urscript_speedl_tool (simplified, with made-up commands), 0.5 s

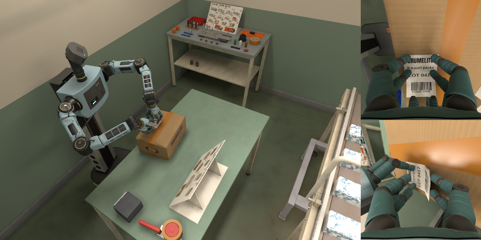R -278 1151 1082, 28 74 61, -29 67 -68, 36, tips 19 -26 131, 19 26 131, -19 27 131, -19 -26 131. L -250 1173 1151, 2 100 -2, 91 -3 -42, 38, tips 19 27 131, 19 -28 131, -19 -28 131, -19 27 131. Base. Camera 1338, -4 72 70, 100 6 0

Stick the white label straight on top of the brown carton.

right: speedl(in_tool([-0.001, 0.024, -0.050, 0.00, 0.00, 0.00]), a=5)
right: rq_move(174)
right: set_thumb([0.000, 0.000, 0.000])
right: set_index([0.000, 0.000, 0.000])
right: set_middle([0.000, 0.000, 0.000])
right: set_ring([0.000, 0.000, 0.000])
left: speedl(in_tool([0.000, 0.000, 0.000, 0.00, 0.00, 0.00]), a=5)
left: rq_move(169)
left: set_thumb([0.000, 0.000, 0.000])
left: set_index([0.000, 0.000, 0.000])
left: set_middle([0.000, 0.002, 0.000])
left: set_ring([0.000, 0.000, 0.000])
set_base([0.000, 0.000, 0.000])
